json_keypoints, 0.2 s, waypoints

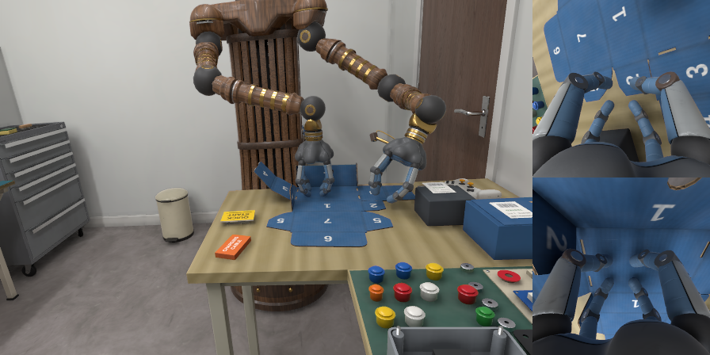R 642 219 20, 0 0 -100, 74 67 0, 49, tips 0 -35 178, 34 0 178, 0 34 178, -35 0 178. L 780 421 49, 21 -49 -85, -92 -39 0, 49, tips 0 35 179, 35 0 179, 0 -34 178, -35 0 179. Base. Camera 1779 182 440, -95 -11 -31, -9 99 -8
{"right": {"points": [641.1, 219.0, 140.3, 615.9, 195.7, 20.3, 667.4, 241.8, 20.4], "thumb": [0.0, -34.8, 178.1], "index": [34.1, 0.1, 178.1], "middle": [0.1, 34.0, 178.2], "ring": [-34.8, 0.0, 178.4]}, "left": {"points": [755.0, 480.6, 150.0, 747.8, 408.1, 48.6, 811.8, 434.9, 48.6], "thumb": [0.0, 34.9, 179.0], "index": [34.6, -0.1, 178.7], "middle": [-0.4, -34.1, 178.3], "ring": [-34.7, 0.1, 178.5]}, "base": [0.0, 0.0, 0.000]}

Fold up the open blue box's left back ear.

{"right": {"points": [640.9, 218.5, 127.5, 615.1, 194.8, 7.6, 666.9, 241.4, 7.5], "thumb": [0.0, -35.1, 178.5], "index": [34.3, -0.1, 179.0], "middle": [0.3, 34.3, 178.6], "ring": [-35.1, 0.0, 178.9]}, "left": {"points": [755.9, 480.2, 148.1, 748.6, 407.9, 46.5, 812.6, 434.8, 46.5], "thumb": [0.0, 35.0, 179.0], "index": [34.3, -0.1, 178.9], "middle": [-0.4, -34.4, 178.5], "ring": [-35.0, 0.1, 178.6]}}
